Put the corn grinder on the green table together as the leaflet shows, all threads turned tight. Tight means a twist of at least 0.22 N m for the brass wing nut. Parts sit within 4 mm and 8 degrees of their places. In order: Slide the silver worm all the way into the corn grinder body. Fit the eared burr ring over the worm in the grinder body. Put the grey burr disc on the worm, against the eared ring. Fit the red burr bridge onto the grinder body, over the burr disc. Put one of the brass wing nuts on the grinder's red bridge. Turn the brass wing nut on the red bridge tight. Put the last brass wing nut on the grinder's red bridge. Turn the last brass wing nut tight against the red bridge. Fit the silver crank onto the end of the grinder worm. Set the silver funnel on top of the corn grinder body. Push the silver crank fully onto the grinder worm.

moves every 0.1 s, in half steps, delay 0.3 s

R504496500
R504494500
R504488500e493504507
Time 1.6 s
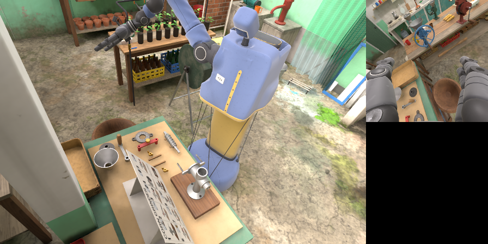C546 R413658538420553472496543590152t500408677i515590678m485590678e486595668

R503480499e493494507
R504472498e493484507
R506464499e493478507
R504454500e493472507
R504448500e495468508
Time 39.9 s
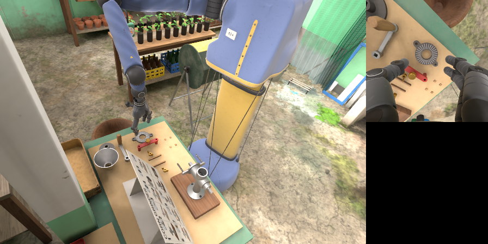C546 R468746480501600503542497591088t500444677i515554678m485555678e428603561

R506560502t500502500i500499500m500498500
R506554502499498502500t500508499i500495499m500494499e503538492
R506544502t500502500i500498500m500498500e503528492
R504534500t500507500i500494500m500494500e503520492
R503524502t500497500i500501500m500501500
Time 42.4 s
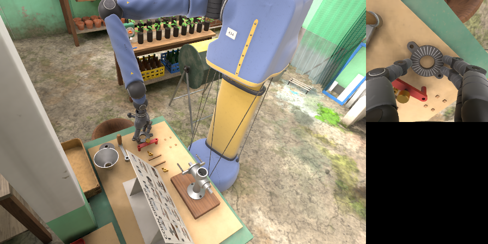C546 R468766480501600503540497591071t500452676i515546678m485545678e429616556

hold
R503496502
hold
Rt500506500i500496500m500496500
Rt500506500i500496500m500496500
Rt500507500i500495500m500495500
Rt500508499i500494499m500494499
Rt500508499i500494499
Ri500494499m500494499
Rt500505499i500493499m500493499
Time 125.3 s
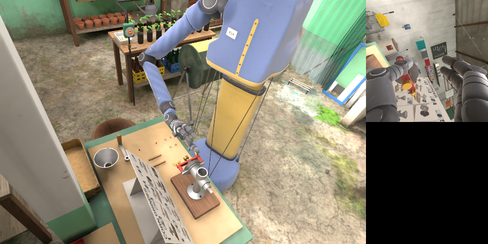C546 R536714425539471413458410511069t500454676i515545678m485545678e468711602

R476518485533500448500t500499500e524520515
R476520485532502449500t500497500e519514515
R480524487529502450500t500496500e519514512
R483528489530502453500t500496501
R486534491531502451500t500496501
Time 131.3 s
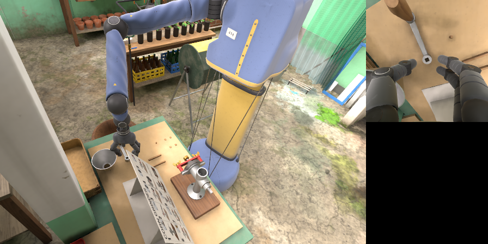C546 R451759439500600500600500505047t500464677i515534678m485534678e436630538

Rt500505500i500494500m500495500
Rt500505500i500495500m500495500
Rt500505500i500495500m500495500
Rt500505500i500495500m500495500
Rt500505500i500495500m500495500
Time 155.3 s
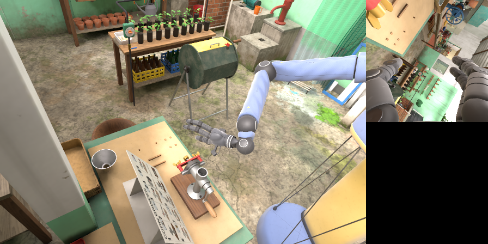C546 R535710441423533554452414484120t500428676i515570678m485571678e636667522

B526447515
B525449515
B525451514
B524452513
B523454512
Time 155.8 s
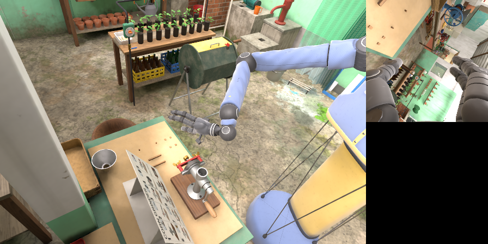C546 R517710456420533550453414481120t500428676i515570678m485571678e614667542

B521456512
B520458512
B519461511
B518463510
B516466509
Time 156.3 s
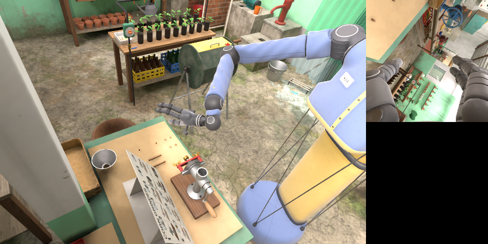C546 R500710468418533546454414479120t500428676i515570678m485571678e593667558

B515469509
B514472508
B513475507
B511478506
B509481506
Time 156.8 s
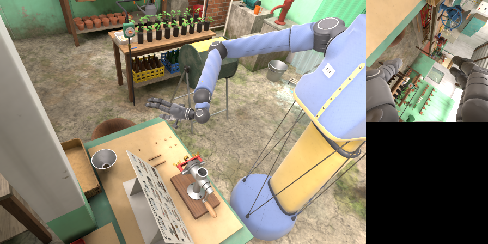C546 R488710476416533543455414478120t500428676i515570678m485571678e577667570

B507485505
B506488503
B504491502
B502495501
hold
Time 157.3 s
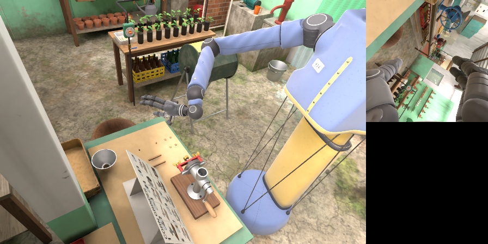C546 R480710481415533541455414477120t500428676i515570678m485571678e567667576

hold
hold
hold
hold
R501496498488496500500
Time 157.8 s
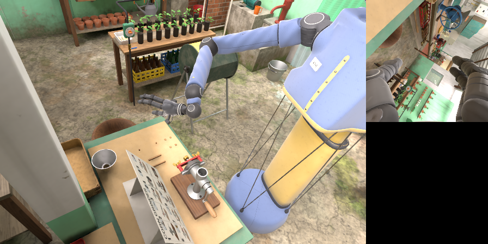C546 R479710482415533541455414476120t500428676i515570678m485571678e565667578

R501496498477492499500
R498494499464488496500
R494496494455484493500
R486498491452484491500
R476500489450486489500e558564539
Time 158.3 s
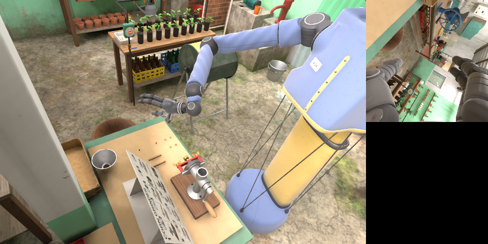C546 R478710482414536536456412482120t500428676i515570678m485571678e567667581

R459508483450486489500e555570521
R443518478451486488500
R425528476453484489500
R413534473454484487500e516530486
R408540470454484487500e502518475
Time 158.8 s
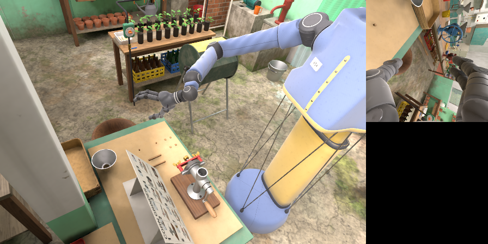C546 R472711479415553507448416514120t500428676i515570678m485571678e580682591

R410548466456484484500e494520461
R418558462455484481500e490520449
R431564456456484479500
R450574449457484475500
R465580447458486473500
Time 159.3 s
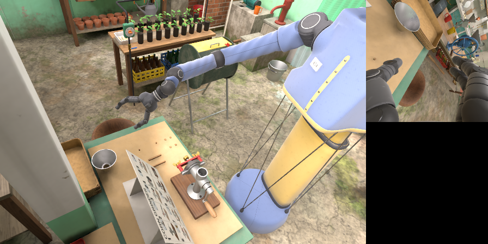C546 R449722471424560474435434539120t500428676i515570678m485571678e584692584

R475582442460488470500
R480582438464486467500
R482566439467488470500
R482548446473490471500
R486528458481492478500
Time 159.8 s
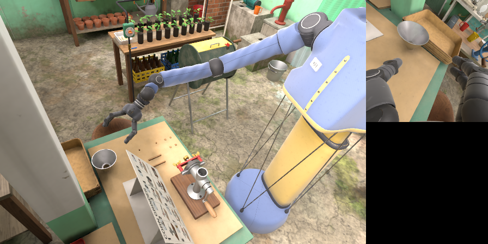C546 R436742458443559443418469549120t500428676i515571678m485571678e579696565

R490512470488494485500
R498504485495498492500
R502496494499500497500
hold
hold
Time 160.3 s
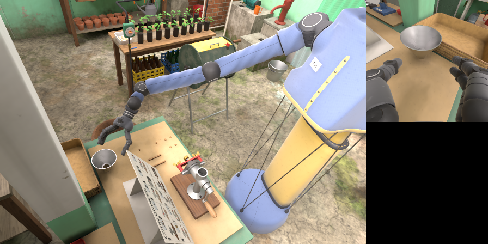C546 R432754446462554425411499545120t500428676i515571678m485571678e568687543

R502500482t500507500i500496500m500496500
R501504465i500495500m500495500
R499508442m500495500
R495512433500502500500i500495500m500495500
R492510431i500495500m500495500
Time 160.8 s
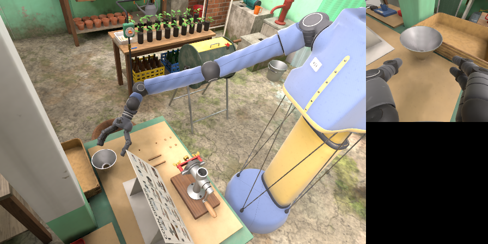C546 R431754444463554425410500545118t500429676i515570678m485570678e567686540

R490512441i500495500m500495500
R489508458t500502500i500495500m500495500
R494502472t500503500i500495500m500495500e468424416
R500498488t500504500i500495500m500495500e479446447
Rt500504500i500495500m500495500e487466468
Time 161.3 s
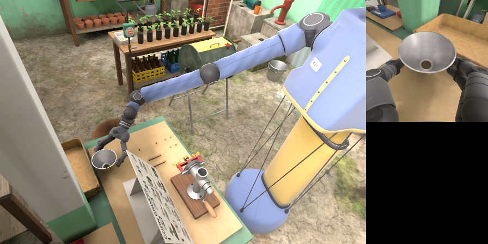C546 R429758429462554425411500545105t500435676i515562678m485562678e562679523

Rt500504500i500495500m500495500
Rt500504500i500495500m500495500
R513494499t500504500i500495500m500495500
Rt500504500i500495500m500495500
Rt500504500i500495500m500495500
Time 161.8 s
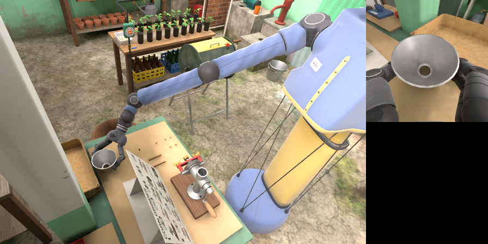C546 R426759425462554425411500545093t500440676i515555678m485555678e559670514

Rt500505500i500495500m500495500
Rt500505500i500499500m500495500
Rt500500501m500495500
Rt500499500m500495500
Ri500499500m500495500
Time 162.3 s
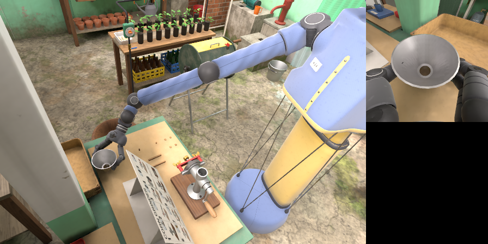C546 R426759425462554425411500545081t500445676i515549678m485548678e559671514

Rm500495500
Rm500495500
Rm500495500
Rm500495500
Rt500502500m500499500
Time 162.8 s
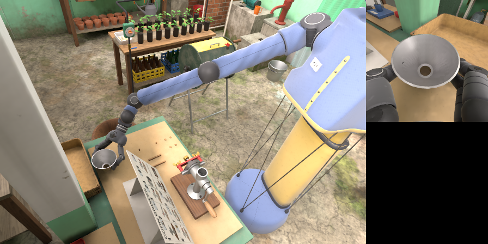C546 R426759425462554425411500545079t500445676i515550678m485541678e559671514

Rt500505500i500497500m500498500
Rt500507500i500496500m500498499
Ri500495500m500496499
Rt500506500
Rm500495499
R513484499
R512470500
R511456502502498504500
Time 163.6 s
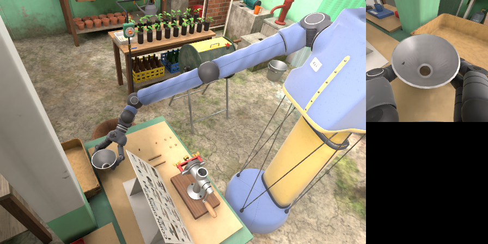C546 R426760425462554425411500545074t500447676i515549678m485538678e559671514

R512440500505494510500
R515436502512484522500
R525440506520474536500
R537446509525466547500
R551452513527464550500
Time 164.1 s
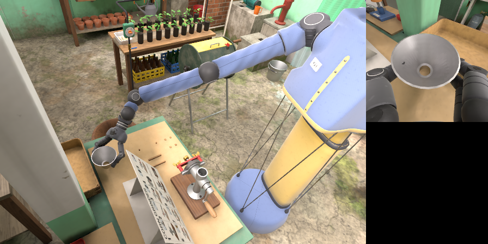C546 R427752425462555426410496544074t500447677i515549678m485537678e561677524

R562452518529462552500
R570456521529462552500
R576456522527462550500
R585460523528462549500
R582458524529462547500
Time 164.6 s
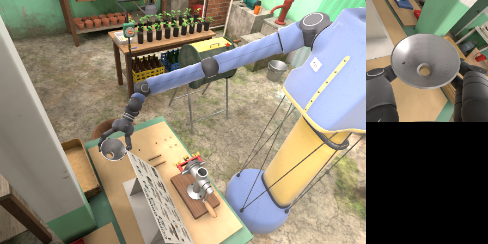C546 R437739428460556428412453512073t500447677i515548678m485537678e565682547

R581462521529462547500
R576468515528460549500t500505500i500495499
R569472511528460549500t500505500m500496500
R562472506528460549500
R557474503527460548500t500505500i500496500m500496500
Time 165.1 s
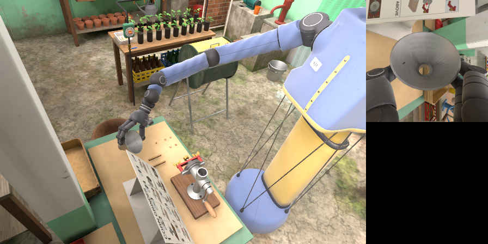C546 R457728435459558430445423469071t500448677i515548678m485536678e570680573

R555478499528460549500t500505499i500496500m500496500e497464538
R552480497528462549500t500505499i500496500e496464533
R548484495528462546500t500505500i500496500m500496500
R538486496523468538500i500496501m500497501
R520492494512482519500t500504501i500496501m500496501
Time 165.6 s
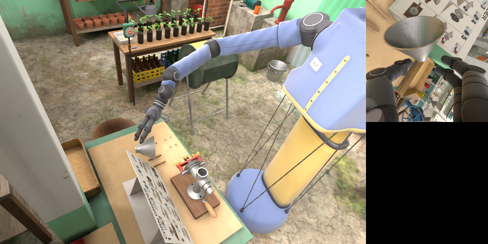C546 R473722437458557430498422437061t500454676i515542678m485531677e572672587

Rt500505500i500495500m500496500
R501498498500500500500t500505500i500495500m500495500
Rt500505500i500494500m500495500
Rt500505500i500495500m500495500
Rt500505500i500495500m500495500
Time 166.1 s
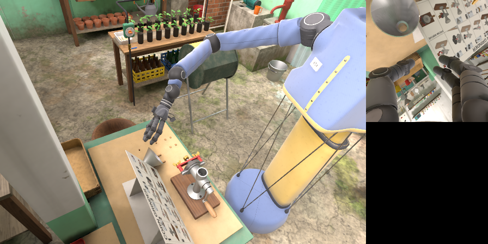C546 R481720436458557430532437430049t500460677i515537678m485526678e572667591

Rt500505500i500495500m500495500
Rt500505500i500495500m500495500
Rt500505500i500495500m500495500
Rt500505500i500495500m500495500
Rt500505500i500495500m500495500
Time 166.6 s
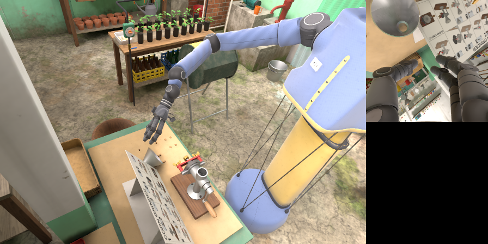C546 R481720436458557430532436429034t500468676i515529678m485519678e572667591

Rt500505500i500495500m500495500
Rt500505500i500495500m500495500
Rt500505500i500495500m500495500
Rt500505500i500495500
Rt500505500i500495500
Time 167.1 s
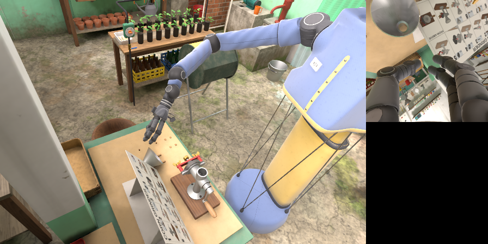C546 R480720436458557430531436429019t500475676i515522678m485512678e572667591

Rt500505500i500495500
Rt500505500i500495500
Rt500502500i500498500m500503500
R506500499502500504500t500492500i500509500m500516500
R510506499505498510500t500483500i500519500m500523500
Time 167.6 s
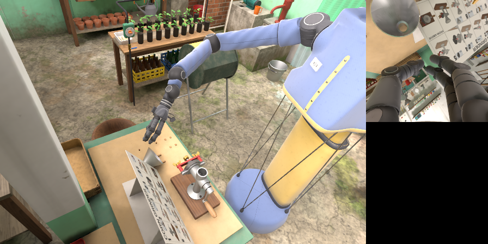C546 R480720436458557430531436429006t500483677i515515678m485507678e572667591

R517518499507496519500t500476500i500525500m500529500
R526532500507496526500t500473500i500527500m500523500
R534542503509496527500t500473500i500527500m500527500
R539546506511498528500t500473500i500528500m500529500
R538544507512500526500t500474500i500529500m500531500
